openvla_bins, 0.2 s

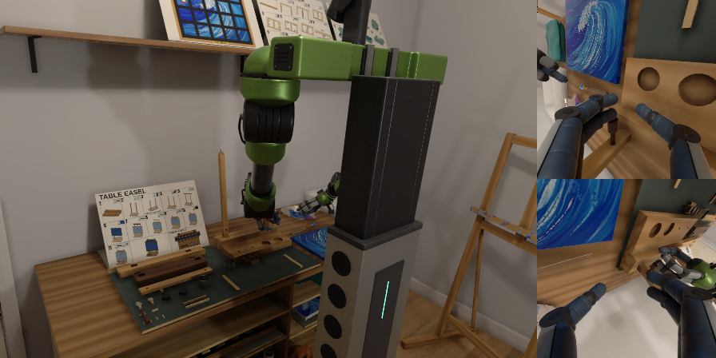R 163 155 1689, -82 55 17, -38 -29 -88, 54, tips 0 -36 146, 12 35 147, -12 35 147. L 19 207 1619, 50 66 55, -62 72 -30, 23, tips 0 21 145, 12 -20 146, -12 -20 147. Base. Camera 773, 6 -95 -29

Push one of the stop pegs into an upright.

128 128 128 128 128 128 111 128 128 128 128 128 128 128 128 128 123 127 135 128 128 128 48 128 128 128 128 128 128 128 128 128 128 128 128
